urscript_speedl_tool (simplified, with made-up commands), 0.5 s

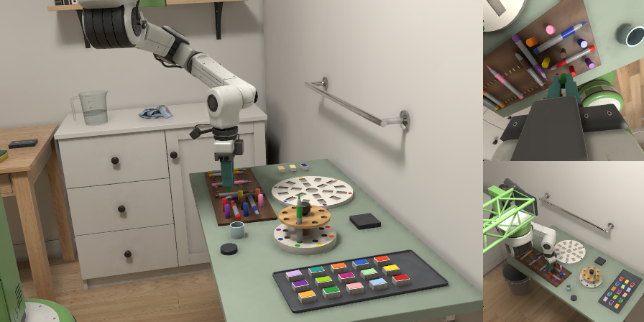R -60 483 1282, 0 100 0, -14 0 -99, 13. Base. Camera 1334, -2 32 95, 100 5 0

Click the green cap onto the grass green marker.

speedl(in_tool([0.152, 0.163, -0.109, 0.00, 0.00, -0.19]), a=5)
rq_move(254)
set_base([0.000, 0.000, 0.000])
